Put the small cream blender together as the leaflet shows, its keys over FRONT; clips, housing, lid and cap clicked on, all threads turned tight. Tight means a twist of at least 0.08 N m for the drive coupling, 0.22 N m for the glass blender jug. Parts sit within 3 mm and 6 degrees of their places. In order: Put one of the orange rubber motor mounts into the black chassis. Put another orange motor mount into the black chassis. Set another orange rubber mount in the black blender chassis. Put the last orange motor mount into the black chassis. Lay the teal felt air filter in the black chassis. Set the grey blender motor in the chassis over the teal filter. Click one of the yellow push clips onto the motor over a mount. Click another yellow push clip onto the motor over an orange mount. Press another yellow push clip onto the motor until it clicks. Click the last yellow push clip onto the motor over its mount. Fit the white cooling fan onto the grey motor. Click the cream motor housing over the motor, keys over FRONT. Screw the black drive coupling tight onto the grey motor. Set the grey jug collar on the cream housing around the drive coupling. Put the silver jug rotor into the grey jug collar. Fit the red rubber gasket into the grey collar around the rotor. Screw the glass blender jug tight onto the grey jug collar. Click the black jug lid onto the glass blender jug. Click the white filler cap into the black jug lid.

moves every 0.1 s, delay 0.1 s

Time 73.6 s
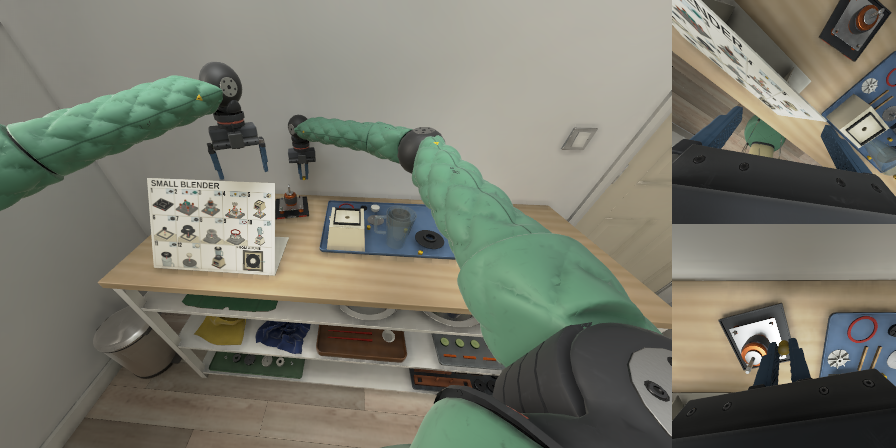C538 R461617478500600500599500516015e556551389 L434573398500600500590500543110e355543302

R490546500
R499533499500499500500
R501517498
hold
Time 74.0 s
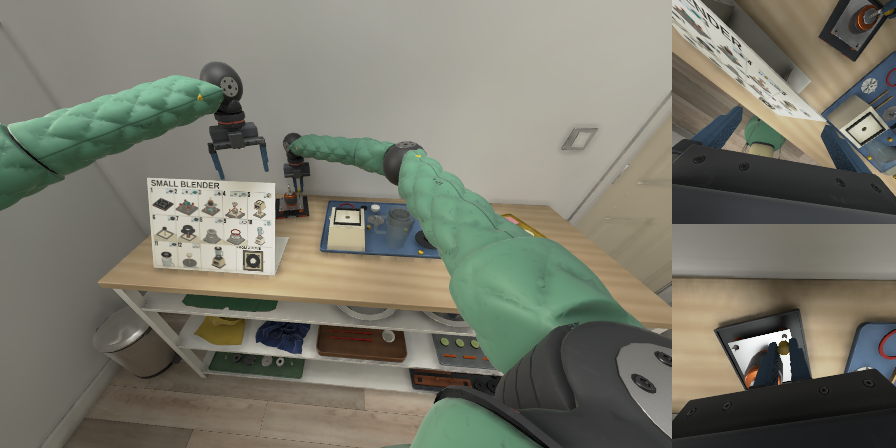C538 R457634478500600500599500517015e547560388 L434573398500600500590500543110e355543302

R500498498
hold
R500499499
R500503499
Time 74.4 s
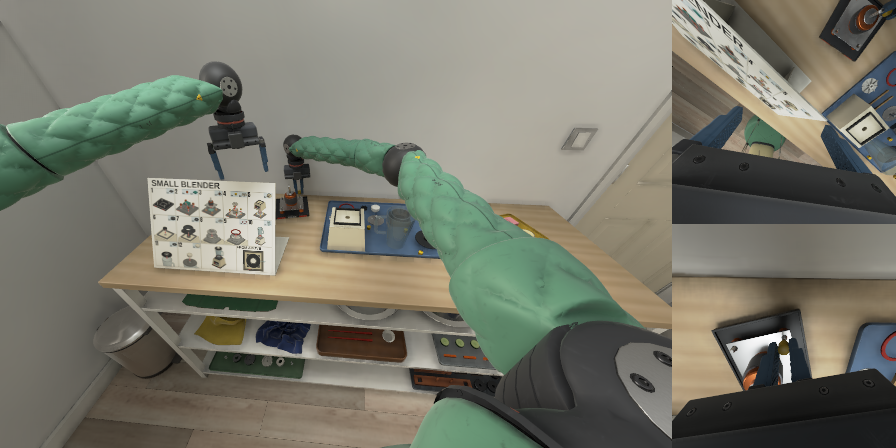C538 R457634479500600500599500517015e547561389 L434572398500600500590500543110e355543302

R500506498
R500507498
R500507498
R500507498
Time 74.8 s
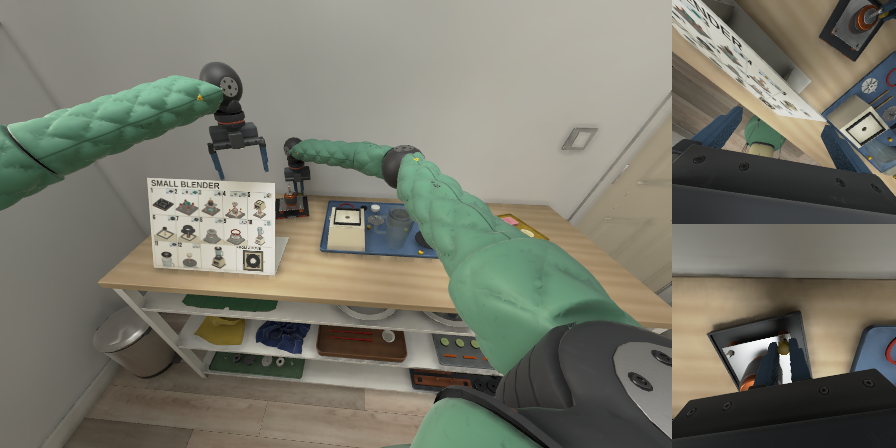C538 R457638479500600500599500517015e546562389 L434573398500600500590500543110e355543302

R500507498
R500504498
hold
hold
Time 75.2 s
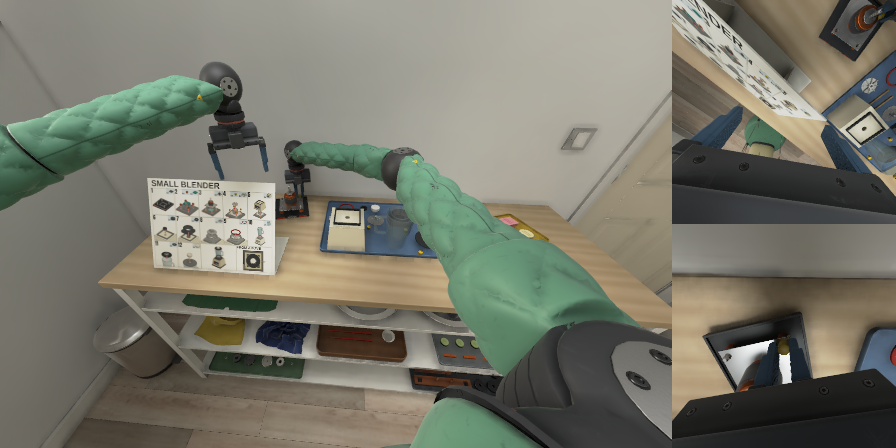C538 R457640479500600500599500517015e546564389 L434572398500600500590500543110e355543302

R500502498500500500510
R500502498500500500507
hold
hold
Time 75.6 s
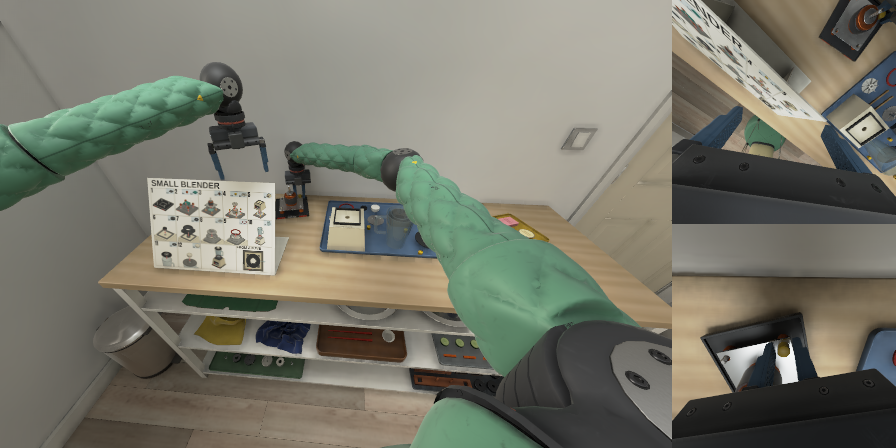C538 R456641479500600500599500517022e546564389 L434573398500600500590500543110e355543302

R500496498
R500492498
R500488498
R500486498
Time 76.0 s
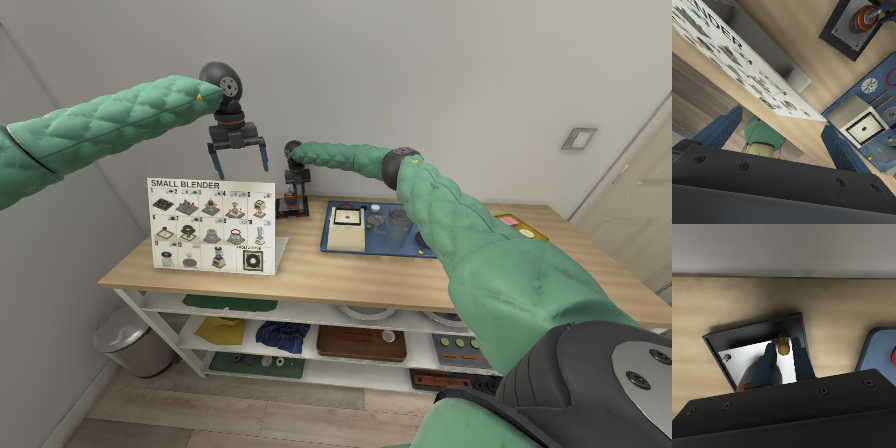C538 R457640479500600500599500517022e546564389 L434572398500600500590500543110e355543302

R500486499
R499490499
hold
hold
